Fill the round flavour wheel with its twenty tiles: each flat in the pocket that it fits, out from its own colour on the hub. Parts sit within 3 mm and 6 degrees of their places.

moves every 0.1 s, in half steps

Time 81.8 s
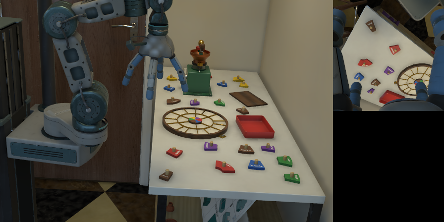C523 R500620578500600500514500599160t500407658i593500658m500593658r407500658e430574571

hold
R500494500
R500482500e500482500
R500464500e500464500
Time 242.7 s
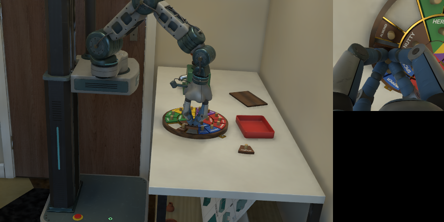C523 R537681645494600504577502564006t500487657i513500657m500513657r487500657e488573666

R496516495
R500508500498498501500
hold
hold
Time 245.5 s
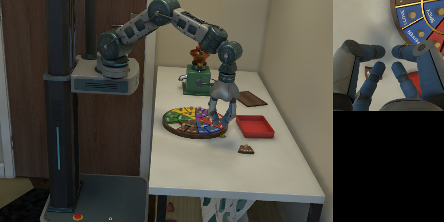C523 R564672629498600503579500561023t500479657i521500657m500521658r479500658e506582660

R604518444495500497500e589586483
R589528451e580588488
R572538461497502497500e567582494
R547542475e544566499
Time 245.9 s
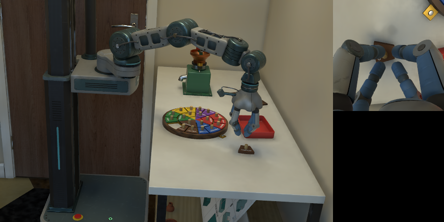C523 R583677619499600501579500561023t500479657i521500657m500521658r479500658e523600656

R525540486e525546500
R510532493e509526501
R506522498e503514501
R502510499
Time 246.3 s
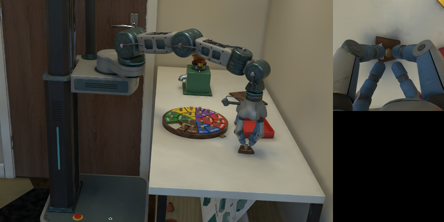C523 R586683617499600501580500560023t500479657i521500657m500521658r479500658e527607656

hold
hold
R500500500
hold
R500508500t500504500i495500500m500495500r506500500
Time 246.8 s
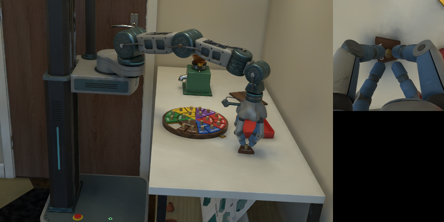C523 R586684617500600501580500560023t500479657i521500657m500521658r479500658e527608656

R500520500
R501524502t500505500i495500500m500495500r506500500
R501520502t500505500i495500500m500495500r506500499
R500514500t500505500i495500500m500495500r506500500
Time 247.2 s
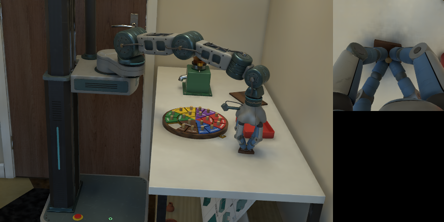C523 R586688617500600501580500560010t500485657i515500658m500515658r486500658e527609656

Rt500505500i497500500m500495500r503500500
Rt500502499i495500498m500496498r504500498
Rt500506496i488500493m500489493r511500493
R498498501t500510493i481500489m500483489r517500489
R497484503t500511493i481500489m500482489r518500489
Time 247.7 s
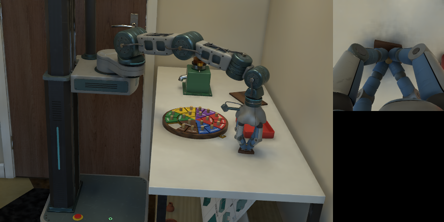C523 R586688617500600501580500560007t500487657i514500657m500513657r488500657e527610656

R488464508499504498500
R471446515499512498500m500483490
R450444526500520500500t500510495
R430454539501526502500e430418511
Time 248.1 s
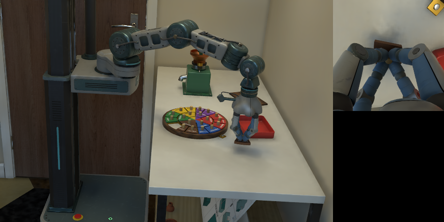C523 R580679620500600500584500554007t500487656i513500657m500513657r488500657e520597657

R417468549501532502500
R407478552502536499500
R404486555502538499500
R400492556503538501500
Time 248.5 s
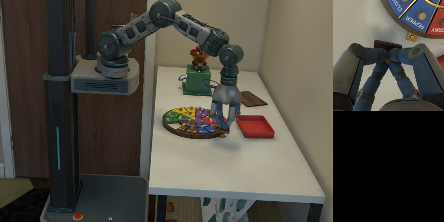C523 R562674631501600499595499532007t500487656i513500657m500513657r488500657e503580661

R399496559503540501500
R397500559503540501500
R397502559503540501500
R396506558503540501500
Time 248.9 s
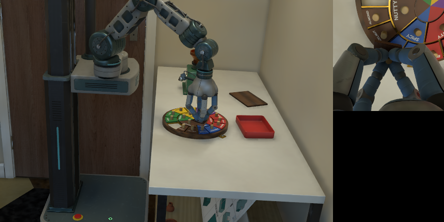C523 R541674643501600500600499504007t500487656i513500657m500513657r488500657e486569668

R403512553503538501500e428474525
R414520548503534501500
R436526537501524502500
R463530522501514502500
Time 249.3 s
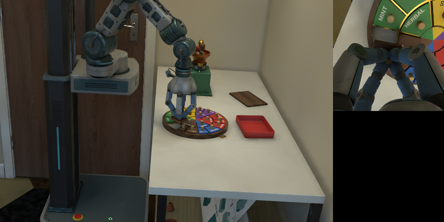C523 R524678653501600500598499480007t500487656i513500657m500513657r488500657e474564673

R482526510501508502500
R492520502
R498512501
hold
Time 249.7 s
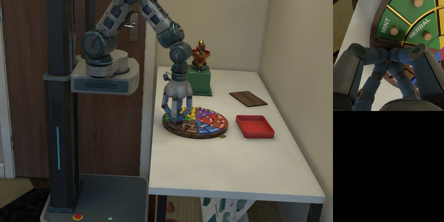C523 R521682654500600500597500476007t500487656i513500657m500513657r488500657e475565673

hold
R500500500
hold
hold
R500504500502498499500
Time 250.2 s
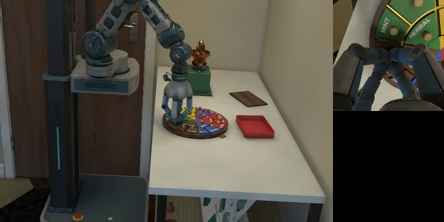C523 R521682654500600500597500477007t500487656i513500657m500513657r488500657e475565672

R500508500
R500512500
R501514502
R501512502
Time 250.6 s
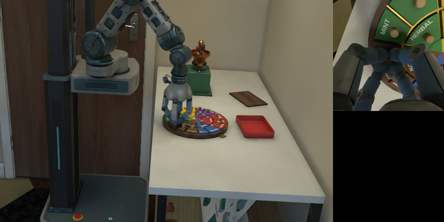C523 R521685655500600501597500477007t500487656i513500657m500513657r488500657e476566672

R500508500
R500504500
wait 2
Rt500505498i490500495m500491496r509500496
R500500500t500501500i499500500m500501500r499500500
Rt500498500i502500500m500502500r498500500
Rt500496500i504500500m500504500r496500500
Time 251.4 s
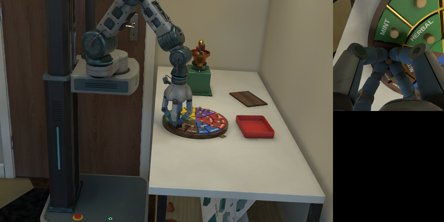C523 R521685655500600501597500477011t500485657i515500658m500515657r486500657e477566671

R500500500t500489500i511500500m500510500r489500500
R500494500t500480500i525500499m500523499r474500499
R501480502t500476500i529500499m500527500r468500499
R501464504t500481500i520500500r478500500
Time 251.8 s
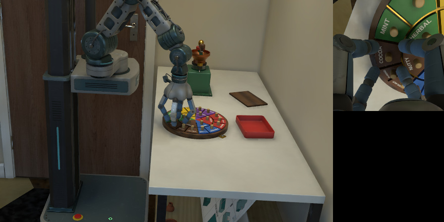C523 R521684655500600501597500477048t500466657i535500657m500534657r465500657e476565672

R508438512r490500500
R516414524
R525398538
R532394549499498503500t500499500
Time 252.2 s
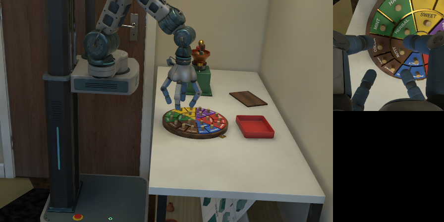C523 R525665660501600501597499477069t500456657i545500658m500545657r455500657e469559677

R532402549
R529416545
R521438533
R515456522
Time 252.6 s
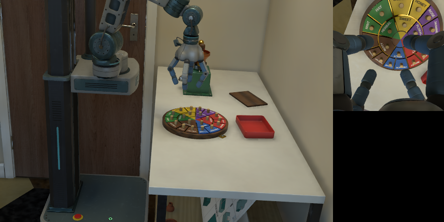C523 R530649669500600500598500478070t500455657i545500658m500545657r455500657e465556681

R510472512
R504484507500500500500
R503492503
hold
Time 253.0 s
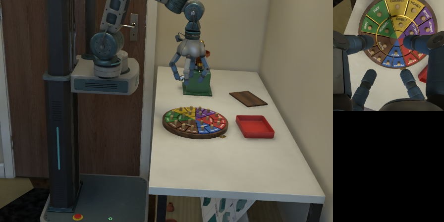C523 R532646670500600500598500478070t500455657i545500658m500545657r455500657e465556682

hold
hold
hold
hold
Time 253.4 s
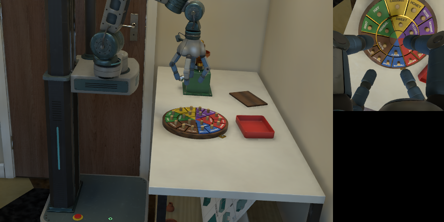C523 R532646670500600500598500478070t500455657i545500658m500545657r455500657e465556682

hold
hold
hold
hold
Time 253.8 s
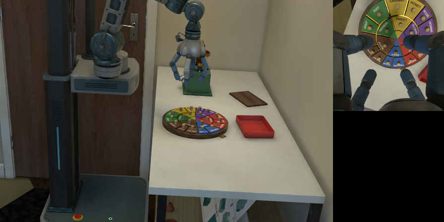C523 R532646670500600500598500478070t500455657i545500658m500545657r455500657e465556682

done
